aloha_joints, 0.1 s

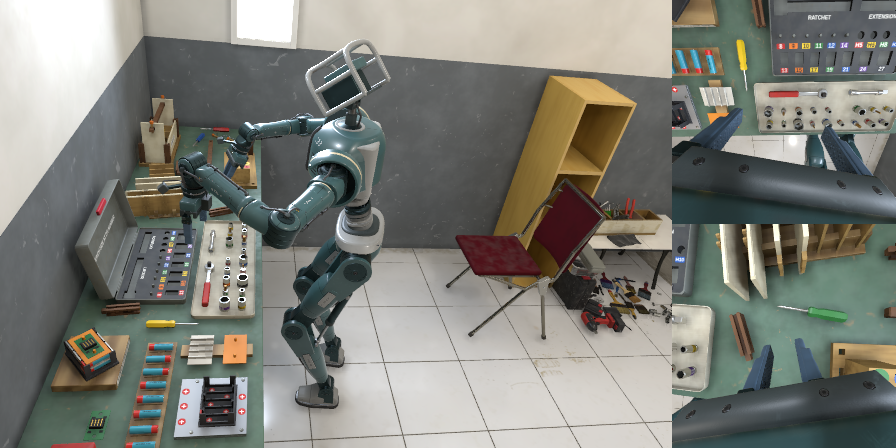R joints 56 46 -62 108 -122 76 23, 509 -171 117, 37 20 -91, 52 -85 3, 31. L joints 88 76 -71 100 93 -107 25, 415 421 273, 0 0 -100, 1 -100 0, 110. Torso joints 416. Base. Camera -45 1578 1143, 4 -83 -56, -99 -12 11
[1.532, 1.319, -1.240, 1.750, 1.618, -1.859, 0.444, 1.00, 0.974, 0.810, -1.088, 1.878, -2.135, 1.324, 0.396, 0.28, 0.416, 0.000, 0.000, 0.000]

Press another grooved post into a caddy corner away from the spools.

[1.532, 1.319, -1.240, 1.749, 1.619, -1.859, 0.444, 1.00, 1.020, 0.627, -1.147, 1.763, -2.153, 1.414, 0.419, 0.28, 0.416, 0.000, 0.000, 0.000]
